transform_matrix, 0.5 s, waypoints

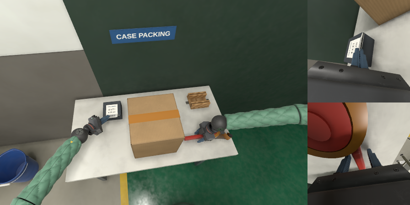R 615 -163 24, 3 33 -94, -100 7 0, 50. L 853 387 90, 60 -70 -38, -50 4 -87, 0. Camera 344 235 1014, 51 -15 -85, -24 -97 3
right matrix: -0.070 -0.997 0.025 0.615 -0.940 0.074 0.334 -0.163 -0.335 0.000 -0.942 0.024; gripper: 0.050
left matrix: -0.628 -0.497 0.600 0.853 -0.708 0.044 -0.705 0.387 0.324 -0.867 -0.379 0.090; gripper: 0.000

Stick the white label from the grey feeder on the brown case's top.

right matrix: -0.071 -0.997 0.024 0.615 -0.939 0.075 0.334 -0.163 -0.335 0.001 -0.942 0.025
left matrix: -0.615 -0.529 0.585 0.855 -0.711 0.049 -0.702 0.387 0.342 -0.847 -0.406 0.100
